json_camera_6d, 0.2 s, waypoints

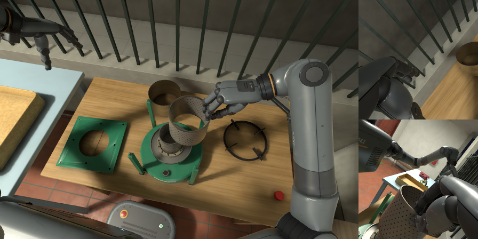R 90 -11 512, -44 50 74, -90 -26 -36, 0, tips 17 41 123, 24 56 125, 6 55 125, -14 42 56. L -368 -206 587, -1 49 87, -51 75 -43, 96, tips 17 13 122, 29 -106 123, 6 -107 125, -18 -107 121. Base. Camera 1520, 1 -49 -87
{"right": {"position": [0.090, -0.011, 0.512], "rotation": [-0.018, 0.825, -0.565, -0.896, -0.264, -0.357], "gripper": 0.000, "thumb": [0.017, 0.041, 0.123], "index": [0.024, 0.056, 0.125], "middle": [0.006, 0.055, 0.125], "ring": [-0.014, 0.042, 0.056]}, "left": {"position": [-0.368, -0.206, 0.587], "rotation": [0.863, 0.445, -0.240, -0.506, 0.749, -0.429], "gripper": 0.096, "thumb": [0.017, 0.013, 0.122], "index": [0.029, -0.106, 0.123], "middle": [0.006, -0.107, 0.125], "ring": [-0.018, -0.107, 0.121]}, "base": [0.000, 0.000, 0.000]}

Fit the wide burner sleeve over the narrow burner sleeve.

{"right": {"position": [0.046, -0.012, 0.526], "rotation": [0.065, 0.823, -0.565, -0.890, -0.209, -0.406], "gripper": 0.000, "thumb": [0.021, 0.067, 0.111], "index": [0.023, 0.040, 0.119], "middle": [0.006, 0.042, 0.117], "ring": [-0.013, 0.043, 0.056]}, "left": {"position": [-0.368, -0.205, 0.587], "rotation": [0.862, 0.445, -0.242, -0.506, 0.749, -0.428], "gripper": 0.096, "thumb": [0.017, 0.013, 0.122], "index": [0.029, -0.106, 0.123], "middle": [0.006, -0.107, 0.125], "ring": [-0.018, -0.107, 0.121]}, "base": [0.000, 0.000, 0.000]}
